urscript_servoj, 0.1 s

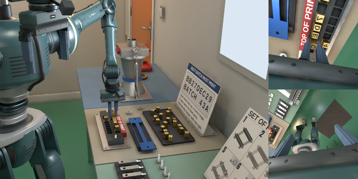R joints 151 41 -119 102 -45 97 -128, 370 -191 520, 0 0 -100, 0 -100 0, 110. L joints -10 106 -55 129 -131 32 6, 171 421 65, 0 1 -100, -76 -65 -1, 15. Torso joints 491. Base. Camera 887 -753 749, -42 82 -38, 89 46 0
servoj([2.6366, 0.7096, -2.0736, 1.7816, -0.7808, 1.6921, -2.2274]) # right
rq_move(0) # right
servoj([-0.1746, 1.8571, -0.9579, 2.2584, -2.2832, 0.5576, 0.1056]) # left
rq_move(220) # left
set_torso([0.491])
set_base([0.000, 0.000, 0.0000])

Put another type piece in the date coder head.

servoj([-0.1758, 1.8467, -0.9570, 2.2519, -2.2884, 0.5621, 0.1052]) # left
rq_move(255) # left
set_base([0.000, 0.000, 0.0001])
